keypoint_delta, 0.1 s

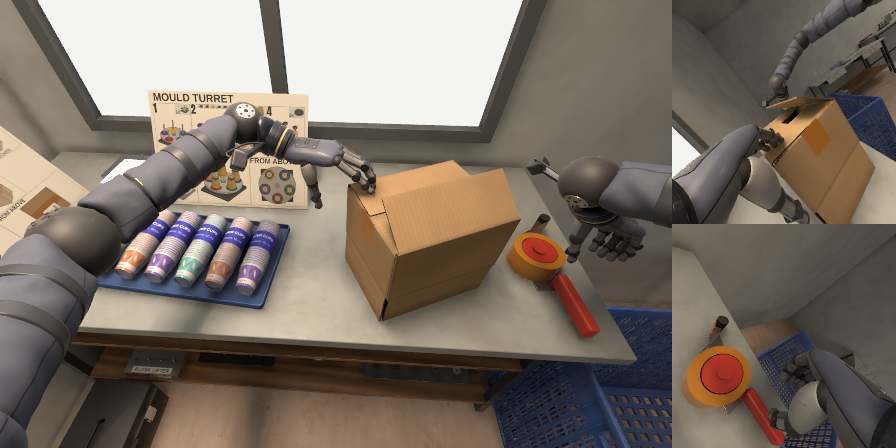R 476 470 382, 11 99 -13, 94 -6 33, 42, tips 15 18 124, 21 75 125, 4 75 125, -13 76 121, -28 78 109. L 13 400 467, 46 88 -14, -87 47 12, 96, tips 15 10 124, 21 -104 125, 4 -105 125, -13 -105 122, -28 -102 103. Base. Head 4 46. Camera 1391, 0 72 70, 100 0 0

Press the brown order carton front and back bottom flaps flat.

R471454510518501497509497517t500500500i500500500m500500500r500500500l500499500 L503511501498494496481513500t500500500i500500500m500523502r500500500l500499500 B500500500
